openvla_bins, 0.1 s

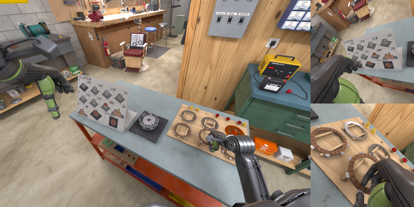R 296 229 638, -12 75 65, 17 -63 76, 8, tips 18 29 107, 18 59 109, 6 44 64, -10 41 57, -21 40 52. L -278 -8 352, 1 74 67, 22 65 -72, 96, tips 15 12 123, 21 -106 124, 4 -106 125, -13 -107 122, -28 -104 102. Base. Camera 657, 0 -74 -67

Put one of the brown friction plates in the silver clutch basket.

128 118 120 128 121 122 0 128 128 128 128 128 128 128 128 128 128 128 128 128 128 128 128 128 128 128 128 128 255 128 128 128 128 128 128 128 128 128 128 128 128 128 128 128 128 128 128
